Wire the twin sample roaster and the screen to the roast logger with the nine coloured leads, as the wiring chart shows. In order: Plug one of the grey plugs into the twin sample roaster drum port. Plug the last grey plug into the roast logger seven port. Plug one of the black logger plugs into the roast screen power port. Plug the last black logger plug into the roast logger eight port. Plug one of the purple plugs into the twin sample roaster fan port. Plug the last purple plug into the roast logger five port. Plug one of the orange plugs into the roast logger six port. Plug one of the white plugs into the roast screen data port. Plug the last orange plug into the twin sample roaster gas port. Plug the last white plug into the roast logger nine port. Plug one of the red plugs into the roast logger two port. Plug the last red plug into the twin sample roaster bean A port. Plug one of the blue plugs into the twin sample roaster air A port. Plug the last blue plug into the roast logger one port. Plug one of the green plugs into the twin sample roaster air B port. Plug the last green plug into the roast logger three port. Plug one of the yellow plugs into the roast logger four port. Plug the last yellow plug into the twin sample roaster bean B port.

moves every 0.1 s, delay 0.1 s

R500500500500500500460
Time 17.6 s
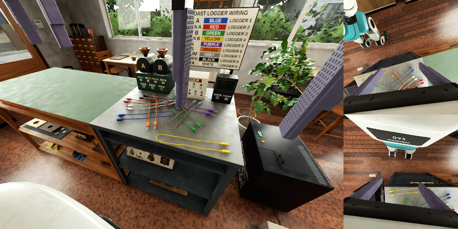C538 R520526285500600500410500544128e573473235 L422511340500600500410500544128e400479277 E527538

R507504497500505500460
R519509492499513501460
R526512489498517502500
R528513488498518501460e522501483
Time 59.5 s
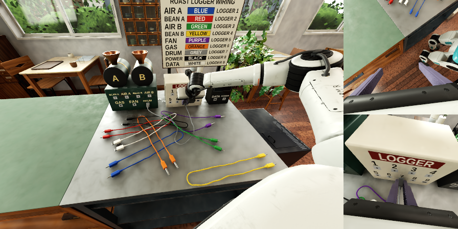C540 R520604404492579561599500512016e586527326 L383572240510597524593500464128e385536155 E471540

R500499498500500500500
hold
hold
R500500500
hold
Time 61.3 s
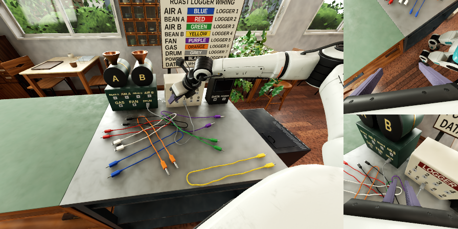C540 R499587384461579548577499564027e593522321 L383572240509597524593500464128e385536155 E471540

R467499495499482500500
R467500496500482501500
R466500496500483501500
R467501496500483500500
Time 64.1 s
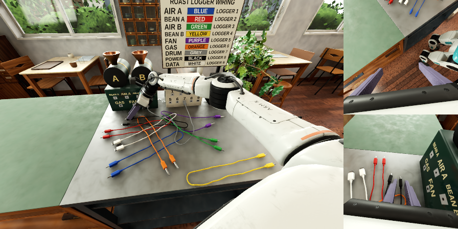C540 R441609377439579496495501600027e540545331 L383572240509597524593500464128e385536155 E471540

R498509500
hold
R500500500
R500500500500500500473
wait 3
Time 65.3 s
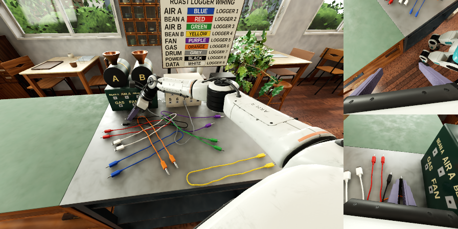C540 R440612377439579497495500600012e538547331 L383572240510597524593500464128e385536155 E471540

R509473498500503500500e520479506
R516462494500506500500e533470507
R522460490499510500500e542467504
R533466491500513500500e548469501
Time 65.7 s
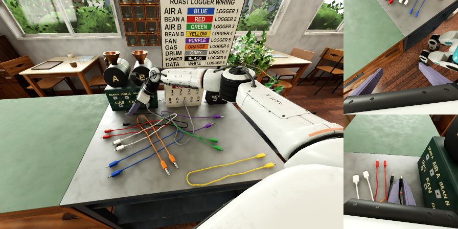C540 R445600375438579502503499600012e547539333 L383572240510597524593500464128e385536155 E471540

R543476494499514500500e551473496
R548484498499514500500
R551490501499514499500
R552493502499514499500
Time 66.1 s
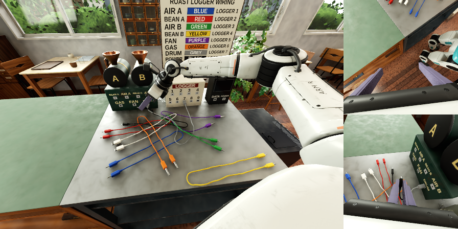C540 R464590374440578516525499597012e569526331 L383572240510597524593500464128e385536155 E471540

R553495503499514500500
R553497504499514500500
R552498505499514499500
R553499506500514499500
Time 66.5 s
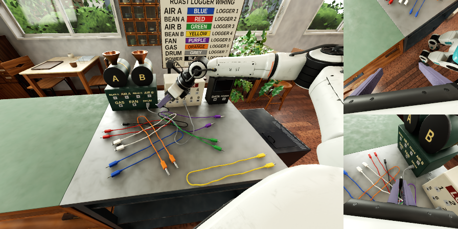C540 R488587375444578528545500589012e590524324 L383572240510597524593500464128e385536155 E471540

R553499506500513499500e535505477
R553500506499513499500
R552500506500514499500
R553500506500514499500
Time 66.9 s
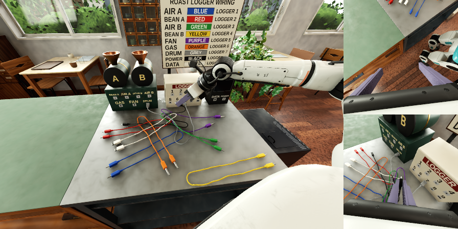C540 R512587378452579539563500578012e606528313 L383572240510597524593500464128e385536155 E471540

R554500507500514500500
R554501508500514500500
R553501507499514499500
R553501508499514499500
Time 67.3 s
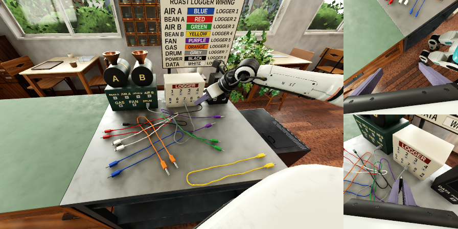C540 R535587381461578548578500562012e618536301 L383572240510597524593500464128e385536155 E471540

R553502509500514499500
R553503510500515499500e510515479
R554504512500515499500e509515481
R553505514500515499500e506511486
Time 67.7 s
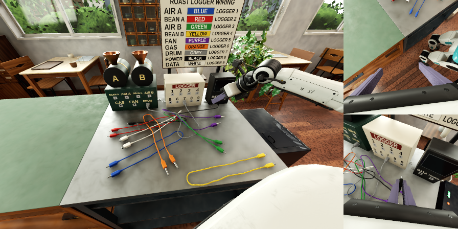C540 R559588385473579555590500544012e624542291 L383572240510597524593500464128e385536155 E471540

R550508517500515499500
R543514525500516499500
R533519531500515499500
R522520530501511499500
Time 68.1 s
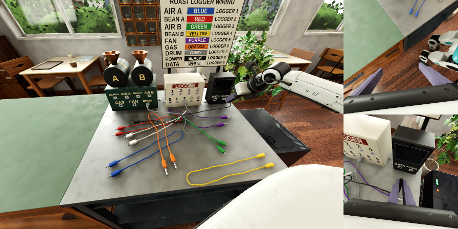C540 R580593394487579559598500521012e625544288 L383572240509597524593500464128e384536155 E471540

R512520524501508499500
R505518517
R501516511501502500500
R500511505
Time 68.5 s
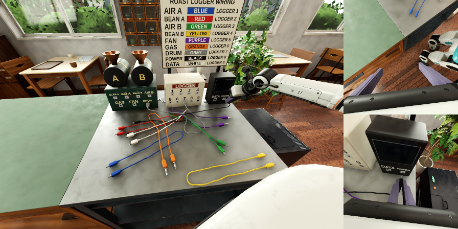C540 R585602404493579561599499511012e622540295 L383572240510597524593500464128e385536155 E471540

R500505502500500500500
R500502501
hold
hold
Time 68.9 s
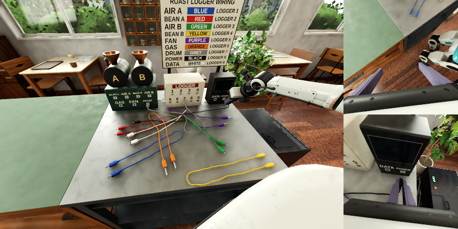C540 R584604405494579561599500511012e621539297 L383572240510597524593500464128e385536155 E471540

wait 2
R501500506500501500500
R502499511500502500500
R501499510
R500500507
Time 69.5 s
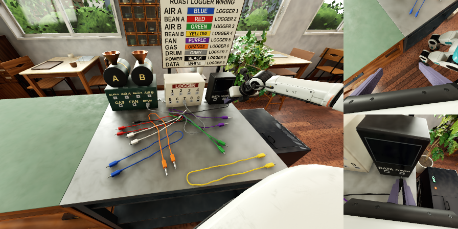C540 R585604407494579561600500509012e620538299 L383572240510597524593500464128e385536155 E471540

R500500506
R500500506
R500500507
R500499507
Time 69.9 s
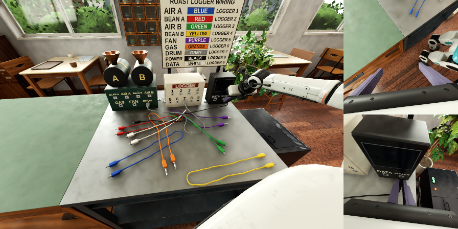C540 R585604410495579561600500509012e618537301 L383572240510597524593500464128e385536155 E471540

R500499506
hold
hold
R500500508504500500500
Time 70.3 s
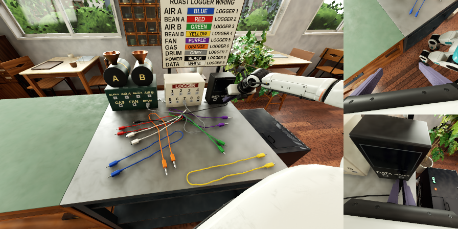C540 R584604411495580560600500509012e617536303 L383572240510597524593500464128e385536155 E471540

R499501511505500500500
R499501513
R499501513
R499501512
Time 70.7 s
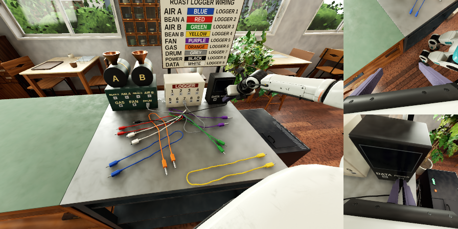C540 R584604413495578562600499509012e617536304 L383572240510597524593500464128e385536155 E471540

hold
R499501512 L500500502
hold
hold
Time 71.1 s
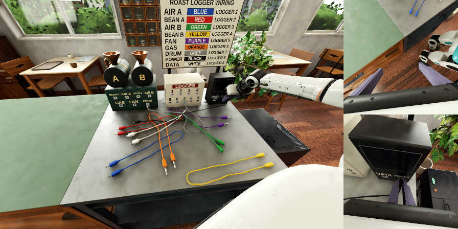C540 R584604413495579561600499509012e616536304 L383572240510596524593500464128e385536155 E471540

R500500506502500500500
R501499500500500500500
R500499498
hold
